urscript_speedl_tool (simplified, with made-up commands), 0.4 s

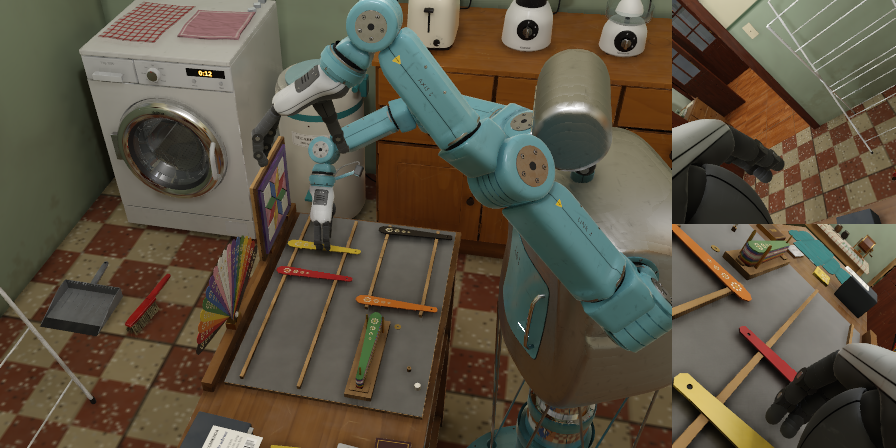R -73 1182 1379, 1 100 -4, -21 -4 -98, 28, tips 15 25 125, 24 68 125, 6 69 126. L -72 589 892, 0 100 0, 99 0 12, 96, tips 15 12 123, 21 -106 124, 4 -106 125. Base. Camera 1225, -3 63 77, 100 4 0

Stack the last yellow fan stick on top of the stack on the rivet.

right: speedl(in_tool([0.000, -0.001, 0.008, 0.00, 0.00, 0.00]), a=5)
right: rq_move(179)
right: set_thumb([0.000, 0.000, 0.000])
right: set_index([0.000, 0.000, 0.000])
right: set_middle([0.000, 0.000, 0.000])
left: speedl(in_tool([0.000, 0.000, 0.000, 0.00, 0.00, 0.00]), a=5)
left: rq_move(0)
left: set_thumb([0.000, 0.000, 0.000])
left: set_index([0.000, 0.000, 0.000])
left: set_middle([0.000, 0.000, 0.000])
set_base([0.000, 0.000, 0.000])
